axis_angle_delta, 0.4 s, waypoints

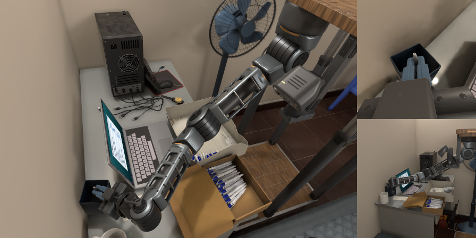R 1037 167 118, 57 -69 -45, -69 -69 20, 8. Camera 945 542 823, -28 -64 -72, -94 32 8

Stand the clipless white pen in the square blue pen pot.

position: 0.0 0.0 0.0; rotation: 0.06 -1.00 -0.03 0.1; gripper: 2.6
